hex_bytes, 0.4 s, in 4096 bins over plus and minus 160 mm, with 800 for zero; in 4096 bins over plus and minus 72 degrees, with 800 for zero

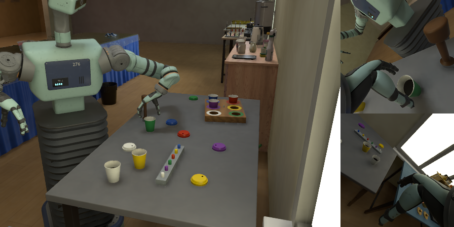R -474 360 841, 0 100 0, 88 0 -47, 81, tips 13 -10 103, 18 89 104, 3 90 105. L -96 492 1308, 0 100 0, 95 0 32, 76, tips 12 5 104, 20 -83 105, 6 -83 105. Base. Camera 575, 0 35 94, 100 0 0

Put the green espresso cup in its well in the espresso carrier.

8008008008008008000008008008008008008008008008007FA814806800800800103800800800800800800800800800800800800
